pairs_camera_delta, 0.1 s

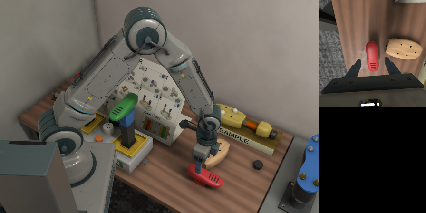R 152 197 1173, 0 73 68, 48 -60 64, 70. Base. Camera 1059, 1 -73 -68

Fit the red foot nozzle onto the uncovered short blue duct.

position x=+0 y=+16 z=+13 rotation rx=+0.0 ry=+0.0 rz=+0.1
